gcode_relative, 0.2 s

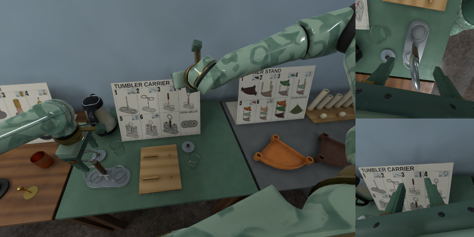R 548 -225 1142, 83 -4 -55, -5 -100 0, 40. L 458 158 980, 0 0 -100, -93 36 0, 80. Base. Camera 111 -30 1463, 61 -25 -75, -38 -92 0

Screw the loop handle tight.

T2 G91 G1 X0.4 Y0.1 Z0.5 A0.0 B0.0 C0.3 S40.2
